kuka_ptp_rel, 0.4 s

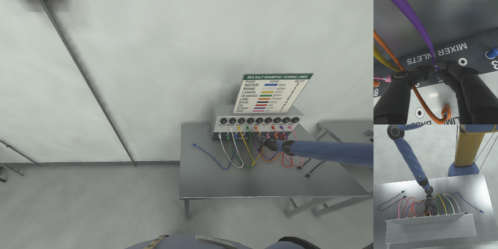R joints 76 70 -121 97 6 -28 28, 831 -587 937, 79 -4 -61, 24 94 25, 2, tips 0 -14 176, 15 11 177, -15 12 178. Torso joints 923. Base. Camera 134 -11 1745, 73 -1 -68, -1 -100 -1

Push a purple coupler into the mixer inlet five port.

PTP_REL {A1 -0.20, A2 0.73, A3 0.04, A4 1.00, A5 0.41, A6 -0.36, A7 -0.59}
GRIP(23.4)
SET_thumb({thumb_x 0.0, thumb_y -17.5, thumb_z 2.7})
SET_index({index_x 0.0, index_y 16.1, index_z 1.8})
SET_middle({middle_x 0.0, middle_y 16.2, middle_z 1.1})
SET_base({forward 0.1, left 0.1, turn_left 0.06})
